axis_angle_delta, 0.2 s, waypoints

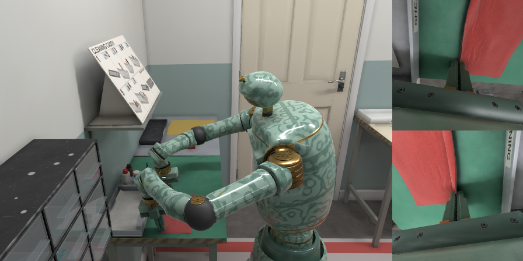R 534 -28 14, -17 -2 -98, 98 0 -17, 2. L 543 184 14, -17 -1 -99, -99 0 17, 2. Base. Camera 362 1092 788, 4 -92 -39, -100 -4 -3

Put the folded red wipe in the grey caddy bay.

right position: -0.1 0.0 0.4; rotation: 0.21 -0.97 0.07 0.6; gripper: 0.2
left position: -0.1 0.0 0.3; rotation: 0.18 -0.98 0.00 0.5; gripper: 0.0
base: 0.0 0.0 0.0
